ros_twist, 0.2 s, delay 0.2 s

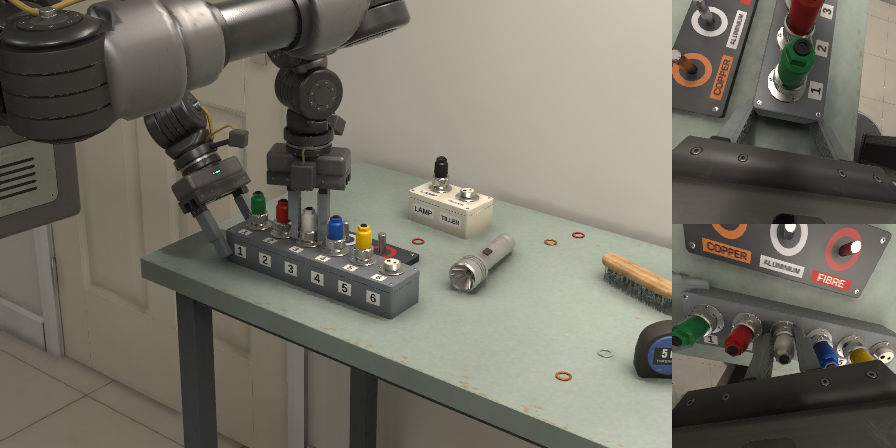R 552 -82 70, 0 -1 -100, 56 -83 0, 27. L 528 41 20, 8 -61 -79, -99 -14 0, 70. Base. Camera -449 -1148 723, 64 65 -40, 71 -70 1

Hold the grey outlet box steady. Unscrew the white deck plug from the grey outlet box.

right_twist: {linear: {x: 0.000, y: 0.000, z: 0.000}, angular: {x: 0.00, y: 0.00, z: 2.24}}
right_gripper: {position: 0.000}
left_twist: {linear: {x: 0.000, y: 0.000, z: 0.000}, angular: {x: 0.00, y: 0.00, z: 0.00}}
left_gripper: {position: 0.060}
cmd_vel: {linear: {x: 0.000, y: 0.000}, angular: {z: 0.00}}
